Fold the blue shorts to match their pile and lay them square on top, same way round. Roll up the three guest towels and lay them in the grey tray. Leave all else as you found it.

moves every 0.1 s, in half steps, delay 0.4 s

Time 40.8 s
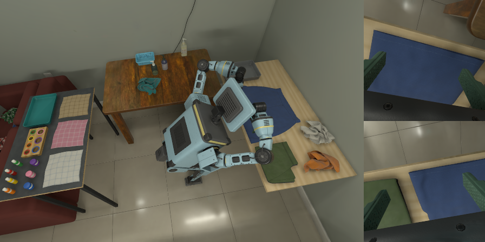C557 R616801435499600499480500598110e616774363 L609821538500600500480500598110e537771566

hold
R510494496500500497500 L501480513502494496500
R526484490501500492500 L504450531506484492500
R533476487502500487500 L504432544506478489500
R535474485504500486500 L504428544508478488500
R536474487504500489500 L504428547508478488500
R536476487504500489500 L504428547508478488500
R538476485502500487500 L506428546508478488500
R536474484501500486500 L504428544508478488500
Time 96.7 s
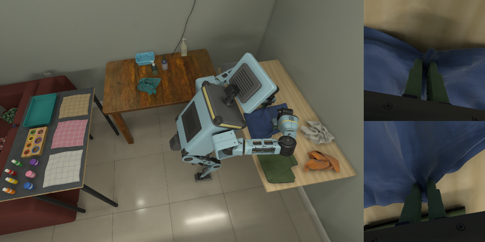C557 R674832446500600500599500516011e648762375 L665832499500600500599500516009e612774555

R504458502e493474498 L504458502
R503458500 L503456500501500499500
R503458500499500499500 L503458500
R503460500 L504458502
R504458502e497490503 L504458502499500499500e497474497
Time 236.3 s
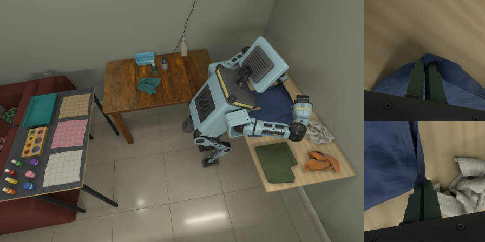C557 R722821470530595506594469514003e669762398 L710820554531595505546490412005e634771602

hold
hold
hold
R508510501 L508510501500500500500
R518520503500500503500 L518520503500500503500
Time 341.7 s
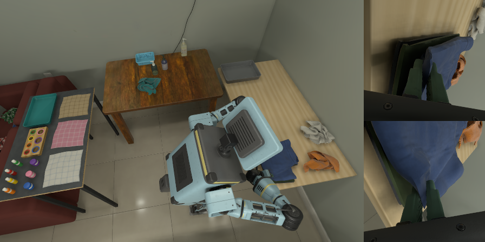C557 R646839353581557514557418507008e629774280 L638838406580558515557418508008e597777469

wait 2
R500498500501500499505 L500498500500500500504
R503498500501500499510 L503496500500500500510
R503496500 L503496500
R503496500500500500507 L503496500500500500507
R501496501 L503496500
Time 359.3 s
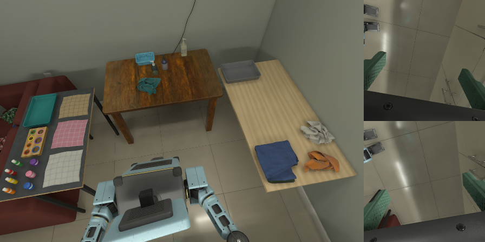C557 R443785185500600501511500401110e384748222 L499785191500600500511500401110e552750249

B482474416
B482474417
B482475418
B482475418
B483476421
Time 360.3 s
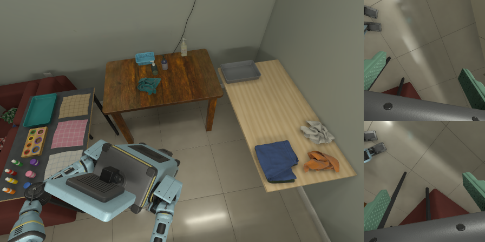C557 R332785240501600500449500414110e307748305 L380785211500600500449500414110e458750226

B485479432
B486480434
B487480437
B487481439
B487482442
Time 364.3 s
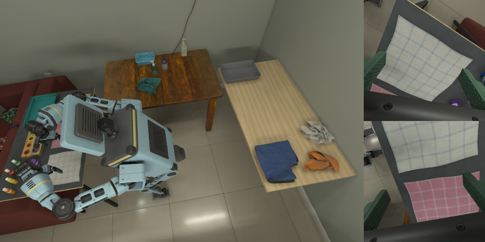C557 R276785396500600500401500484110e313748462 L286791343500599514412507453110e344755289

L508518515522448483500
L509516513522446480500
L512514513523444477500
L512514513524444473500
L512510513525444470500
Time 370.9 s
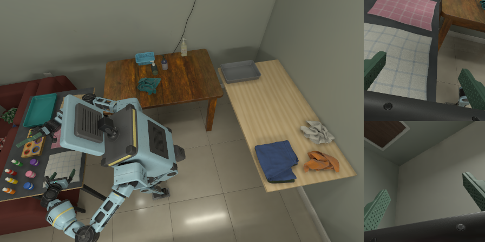C557 R265736372478453415584446508110e313779485 L298798353486547587599500515110e368782261

R503598519511486410500
R514600525513488412500
R524594527514490416500e516494531
R532586530513492421500e516490531
R539576532515492426500
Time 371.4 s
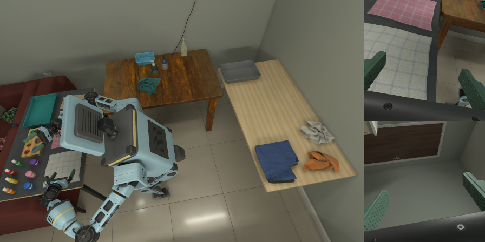C557 R261756374463484408511402513110e316781492 L298798353486547587599500515110e368782261

R543568531513494430500
R546556531511494437500
R549550531512494441500
R548542530512494447500
R545534527511496453500
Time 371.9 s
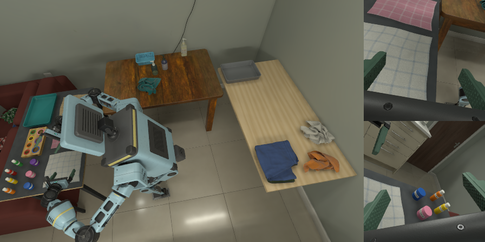C557 R268781382475522406437423499110e321780500 L298798353486547587599500515110e368782261

R541526525511496458500
R540520524508496464500
R536516519508496469500
R529512517507496475500
R522508513504498480500
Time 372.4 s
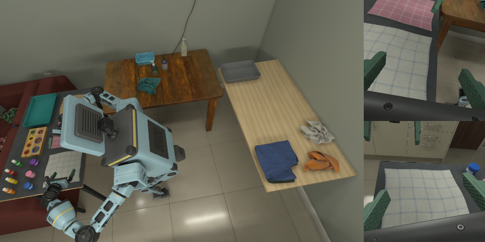C557 R281794391496541409406468489110e324781506 L298798353486547587599500515110e368782261

R516506510504498486500
R511502506503498492500
R504500502502500496500
hold
hold
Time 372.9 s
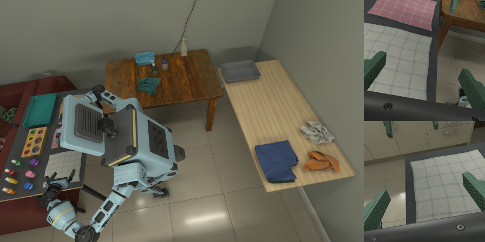C557 R290798396511546412401496485110e327781509 L298798353486547587599500515110e368782261

R499502501500500500493 L500502500500500500493
R499510501 L499508501
R499518501500500500490 L499518501500500500485
R499524499 L497524503
R499528499500500500488 L498528504500498500489
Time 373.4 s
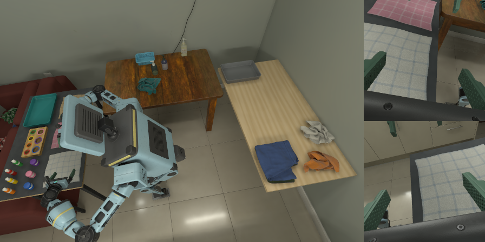C557 R291798397514547413401500484109e327781509 L298798353486547587599500515110e368782261

R497532500e500508497 L498532504
R497532500500500500488e500508497 L497532503500500500488
R499534499e500514497 L497534503
R499538499500500500491e500514500 L499538501500500500491
R497536500e500512500 L497536500
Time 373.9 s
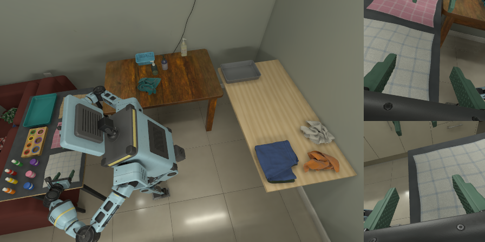C557 R291804397514547413401500484081e327783509 L298804354486547587599500516082e368784262

R497534500e500516497 L497536500
R497534500 L497534500
R497534500 L500536500
R497532500 L500532500
R499528499 L499528501
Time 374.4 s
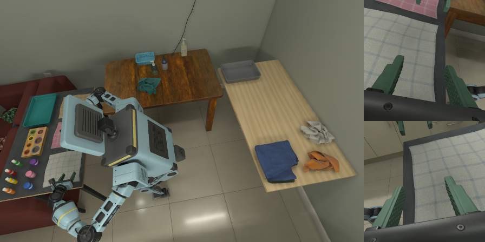C557 R290814397514547413401500484060e327786509 L297814355486547587599500516060e368789262

R499524499 L497526500
R500522500 L499522499
R499514501
hold
L500500500
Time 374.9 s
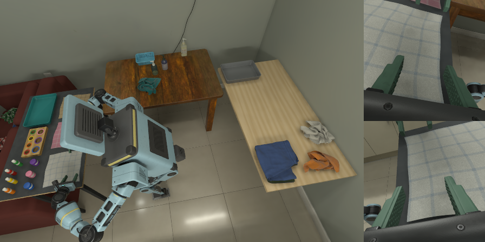C557 R290822396514547413401500484060e327791508 L297823355486547587599500516060e368793263

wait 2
R500502500 L499504501
R499504499 L499506501500500497500
R499506499 L497508500
R499506499 L497506500
R499504499501500501500 L499504499
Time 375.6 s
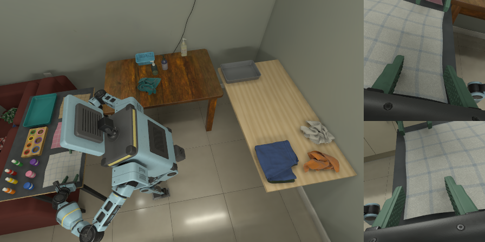C557 R290825397514547413401500484060e327792507 L296825355486547587599500516060e368794263

hold
R501500499500500500500
hold
hold
hold
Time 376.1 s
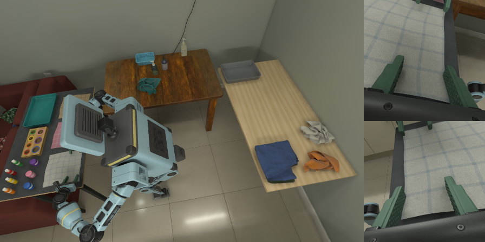C557 R289826396514547413401500484060e327793507 L296826355486547587599499516060e368795264

R500502500
R499504501 L500504500
R499506501 L500506500
R500506500 L500506500
R500506500 L500506500
R500506500 L500506500
R500504500 L500506500
R500504500 L501506501
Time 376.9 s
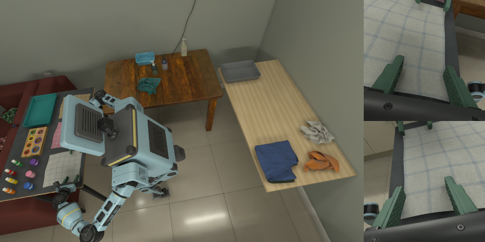C557 R289827396514547413401500484060e327793507 L296827355486547587599499516060e368795264

R500506500 L501506501
R500506500
R500506500 L501506501499502499500
hold
hold
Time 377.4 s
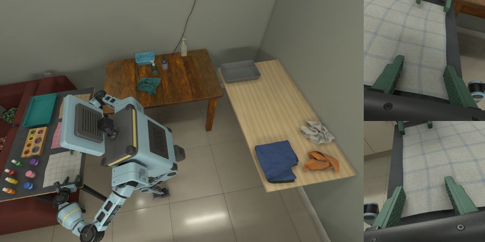C557 R289828396514547413401500484060e327794507 L296828354486547587599499516061e368796264

hold
hold
R500504500
R500506500
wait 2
R500506500501500501496 L501508501499500499495
hold
L500506503
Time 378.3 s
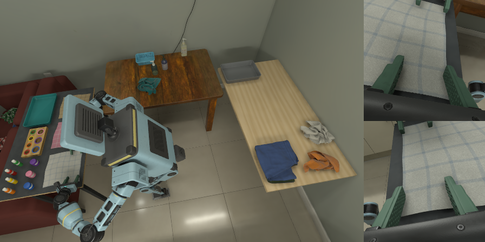C557 R290829396514547413401500484060e327795507 L296828354486547587599500516061e368796264

L499506501
R497506500500500500495 L499506501499500499496
hold
R494506500501502501495 L501508501500502500495
L501506501
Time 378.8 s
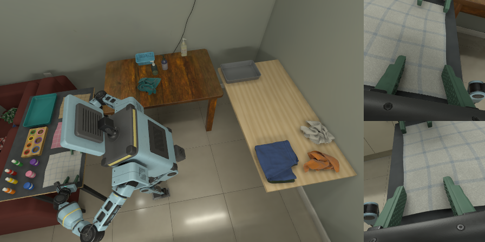C557 R290829396514547413401500484056e327795507 L296828354486547587599500516055e368796264

R494506500501502501494 L499506501499500499496
hold
R494506500500502503495 L499506501499500499495
L500508500
R494506500501502501495 L501508501500500500496
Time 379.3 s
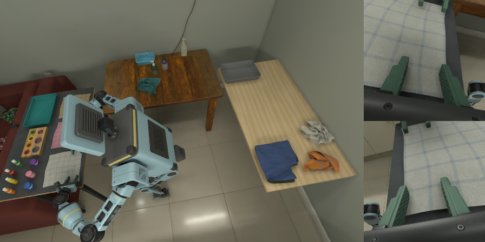C557 R290829396515547413401501484044e327795507 L296828355486547587599500515044e368796264

L501506501
R494506500501500501495 L499506501499500499495
hold
R494506500501502501494 L499508501499500499496
hold
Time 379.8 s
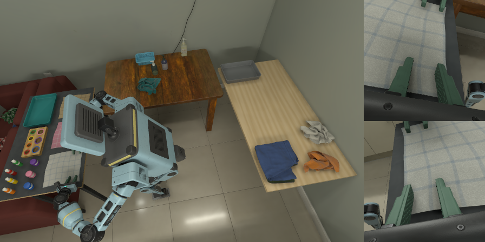C557 R290829396514546413401501484035e327795507 L296828355486546587599500516034e368796264

R494506500501502501495 L501506501499502499495
hold
R494506500501500501495 L501508501499500499495
hold
R496506498501502501495 L501506501500500500495
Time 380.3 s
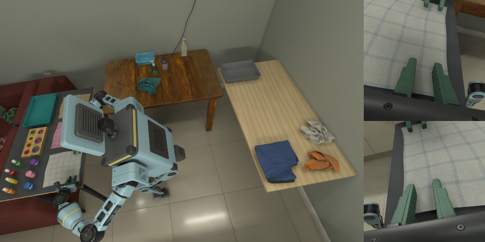C557 R290829396515547413401501484021e327795507 L296828354486547587599500516022e368796264

hold
R496506498501502501487 L499508501499500499489
hold
R494506500 L499506501
hold
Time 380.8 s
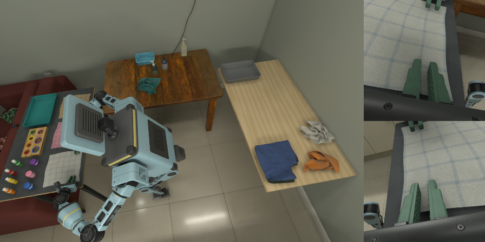C557 R290829396514547413401500484013e327795506 L296828355486547587599500516011e368796264

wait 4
L499508501
hold
R497508500 L499506501
hold
hold
R494500500503500500510 L499500501499500499510
R494494500 L499494501497500500500
R497490500507500502500 L499488501494500500500
R500488503510500502507 L501488499489500499507
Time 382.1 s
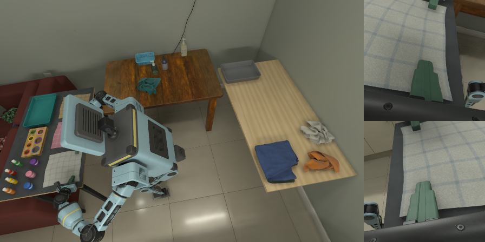C557 R290829396514547413401500484000e327795507 L296828355486547587599500516000e368796264

R500490503515500502500 L502490496485500498500
R501494504518502503510 L502494496482500497509
R501494504521502503500 L502496496479502497500
R500496506524500503509 L500496494478500496510
R498496504524500503500 L500496494478500496500
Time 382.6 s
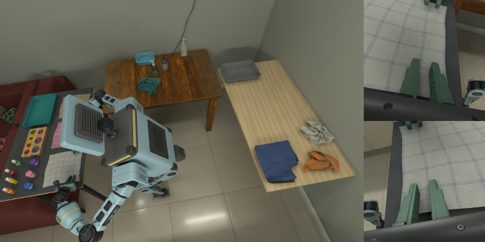C557 R289828396514551415401500484017e326792506 L296827355486551585599500516017e367793264

R500498506524500503509 L500498494475500496509
R500500506525500504500 L500500494475500496500
R500502506525500504504 L502502496475500496503
R498502504525500504500e484464476 L502502496473500497500e479464516
R500504503525500504503 L502504496473500497504
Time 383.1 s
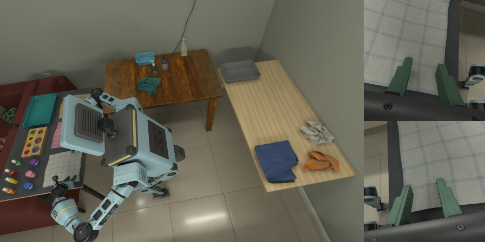C557 R289826398511568427401500485036e323783504 L296825353489567573599500516036e363785265

R500504503525500504500 L502504496475500496500
R500504503527500503504 L500504497475500496504
R499502501527500503500 L499502499475500496500
R500502500524500503503 L499502499475500496503
R501502501522500504500 L500502497476500497500
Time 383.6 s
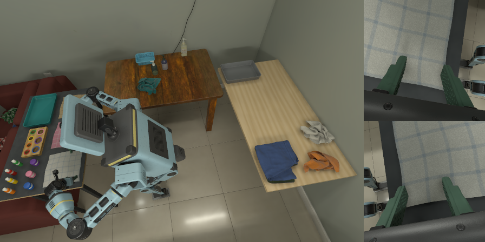C557 R289827399508583445401499485052e319774498 L297826352491583554599500516053e358777269

R500502503522500504500 L500502497477500499500
R500504503521500503500 L501504499479500497500
R500506500521500503500e489478467 L500506500480500496500
R500510500518500503500 L500510500480500496500
R500512500518500503500 L500512500482500497500
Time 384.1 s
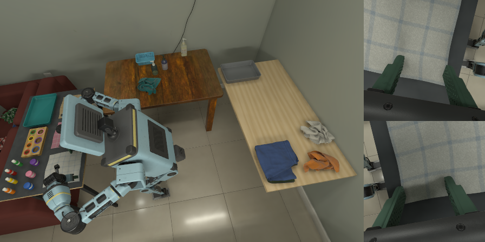C557 R289827400505594467401500484059e316768490 L297826351495594533599500516060e351771276

R500512500515500502500 L500512500485500498500e484484525
R500510500513500502500 L501510499487500498500e486484520
R500508500508500501500 L499504499492500499500e492492512
L500502500
R500498500
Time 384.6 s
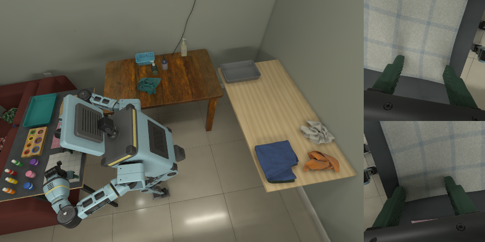C557 R289830400502599485401500484059e313763481 L297829351498599515599500516060e346767283

hold
hold
hold
L500502500
R500504500 L500504500
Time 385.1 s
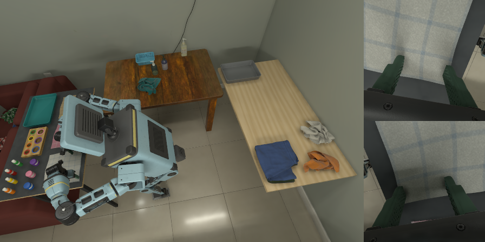C557 R289831400501600492401500484059e312763478 L297830351499600508599500516060e344765286

R500506500 L500506500
R500506500 L500506500
L500506500
L500508500
hold
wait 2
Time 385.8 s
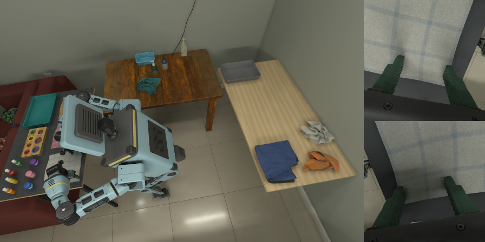C557 R289831400501600492401500484059e312763478 L297831351499600508599500516060e344765285

hold
L500506500
hold
R500506500500500500496 L500506500500500500496
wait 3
R497506500500500503494 L500506500500500500494
hold
hold
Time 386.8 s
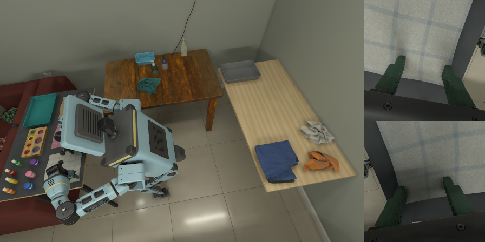C557 R289831400502600492401501484056e312764478 L297831351499600508599499516056e344765286

R494504500 L497508500
R494504500499500501495 L497508500500500500495
L499506499
R496506498
hold
R497506500501500501494 L497506500500500500495
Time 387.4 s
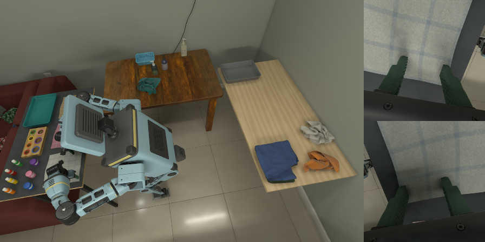C557 R289831400502600492401500484050e312764478 L297831351499600508599499516050e344765286

hold
hold
hold
R494504500499500501494 L499506499501500501495
hold
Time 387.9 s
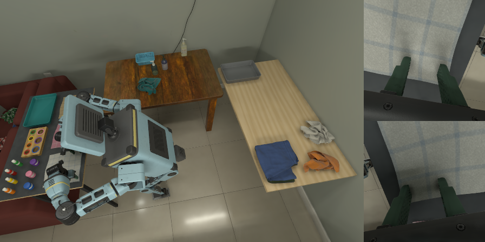C557 R289831400502600492401501484041e312764478 L297831351499600508599499516041e344765286

L496508498500500500500
R496506498
R497506500500500500494 L496506498500500500494
hold
hold
R496506498500500503500
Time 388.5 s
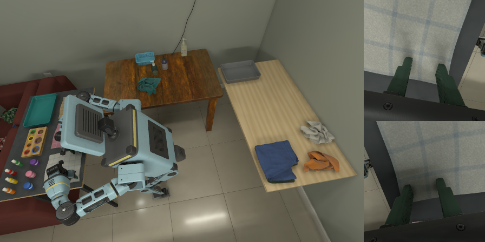C557 R289831400502600492401500484036e312764478 L297831351499600509599499516036e344765285

R496506498500500503495 L499508499500500500495
hold
R494506500 L497506500
hold
R494506500499500501494 L497506500500500500495
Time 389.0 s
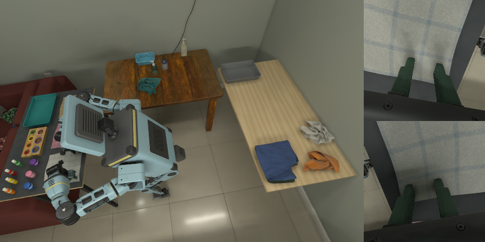C557 R289831400502600492401500484031e312764477 L297831351499600508599499516030e344765286

hold
hold
L497508500
R497504500500500500494 L497508500500500500495
L497506500
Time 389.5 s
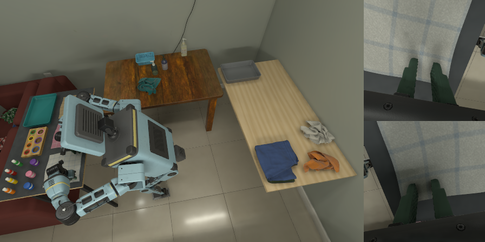C557 R289831400502600492401500484021e312764478 L297831351499600508599499516021e344765286

R494506500
hold
R497506500500500503493 L497506500500500500494
hold
R494504500
R494506500500500500500
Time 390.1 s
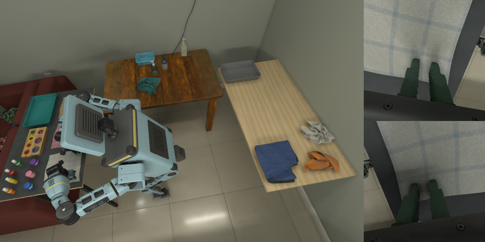C557 R289831400502600492401501484017e312764478 L297831351499600508599499516016e344765286

hold
hold
hold
hold
L497508500
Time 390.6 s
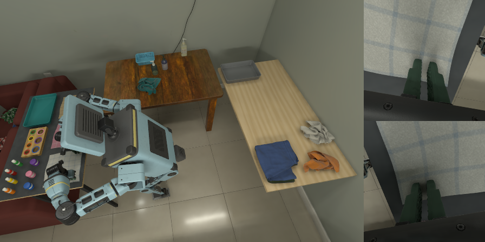C557 R289831400501600492401500484010e312764478 L297831351499600508599499516010e344765286

hold
R497508500 L497510500
R497510500
R497510497 L499510499
R496510496 L499510496
R498510494 L499510493
R498510491 L499512490
R498510489 L499512487500500500500
R498508486
R500508484 L500512484
R500508484 L501512483
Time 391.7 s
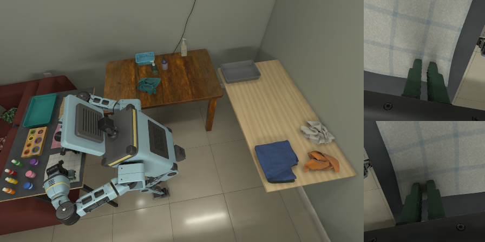C557 R289831400501600492401500484010e312764477 L297831351499600508599500516010e344766285

R502508485 L501512483
R502508485 L501512483
R502508485 L502512485
R502508485 L502512485
L501512486
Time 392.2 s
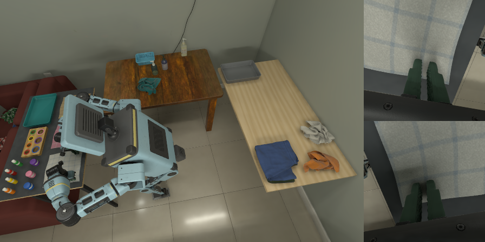C557 R289831399501600493401500485009e311764476 L297831350499600509599500516010e345766284

R502508487
hold
hold
hold
R500504494497500500503 L501506489497500500503
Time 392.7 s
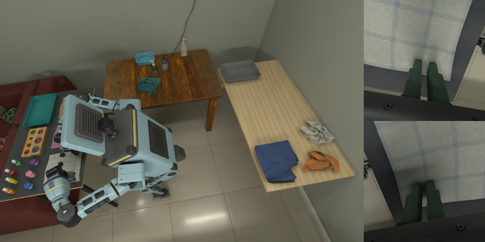C557 R289831397501600493401500484009e311764474 L297831348499600509599500516010e346766283

R502500496496500498507 L501502492497500500506
R503496497 L502498496
R504494502497500500519 L503494500497500500519
R505494509 L502494506
R506498510500500500526 L504496510500500500526
R506498510500500500500 L506498510
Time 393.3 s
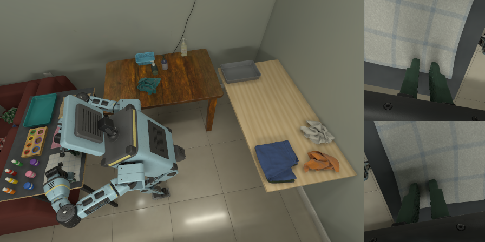C557 R289831397502600492401500484016e311764474 L297831347499600509599500516016e346766282

R508500512500500500517 L509500510500500500518
R508500509 L508500509
R507502505 L507502505
R506506500 L504506502
R504508502 L504508499
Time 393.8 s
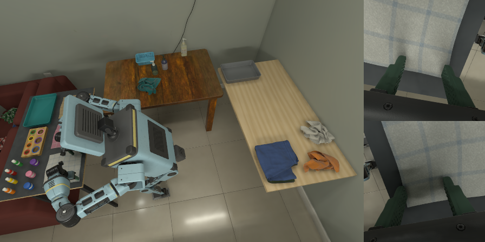C557 R291830399502600491401500484056e312764477 L299830349499600508599500516056e345765283

R503506500 L503506500
hold
hold
R500502500
hold
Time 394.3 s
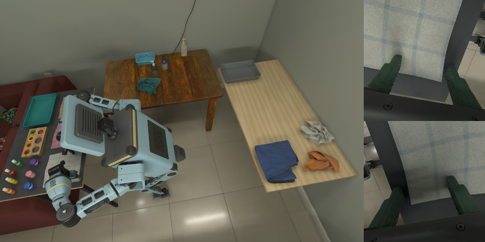C557 R293831400501600491401500484066e312764479 L300831350499600508599500516067e345765283

hold
L500504500
R500504500 L500506500
R500506500
R500508500 L500508500
hold
hold
hold
R500506500
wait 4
R500508500499500501496 L500508500500500500495
hold
hold
hold
R497506500500500500496 L497508500501500501496
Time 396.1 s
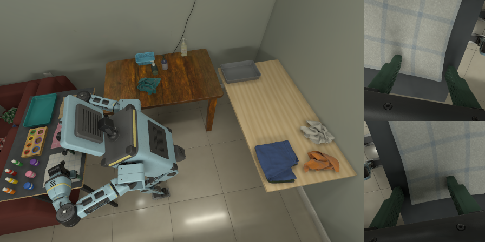C557 R293831400502600491401500484065e312764479 L300831350499600508599499516066e345766283

hold
R494506500
hold
R497508500500500503495 L497508500500500500495
hold
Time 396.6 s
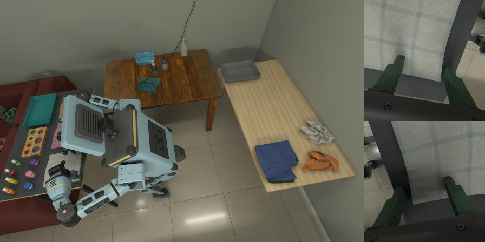C557 R293831400503600491401501484058e312764479 L301831350499600508599499516058e345766283

hold
hold
R494506500499500501495 L497510500500500500495
L497508500
hold
